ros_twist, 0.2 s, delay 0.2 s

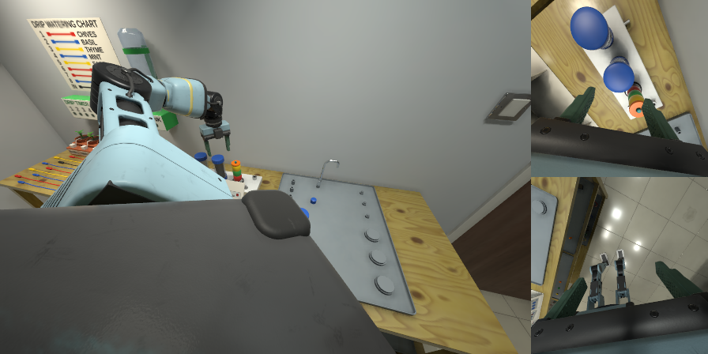R 325 -168 348, 0 0 -100, 0 -100 0, 110. L 203 783 203, -1 0 -100, 99 15 -1, 76. Base. Head 66 39. Camera 114 78 609, 32 71 -63, 91 -41 0

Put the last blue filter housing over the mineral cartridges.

right_twist: {linear: {x: 0.000, y: 0.000, z: 0.000}, angular: {x: 0.00, y: 0.00, z: 0.00}}
right_gripper: {position: 0.110}
left_twist: {linear: {x: 0.036, y: -0.082, z: 0.002}, angular: {x: -0.01, y: -0.03, z: 0.72}}
left_gripper: {position: 0.076}
cmd_vel: {linear: {x: 0.000, y: 0.000}, angular: {z: 0.00}}
head: {pan: 0.00, tilt: 0.00}
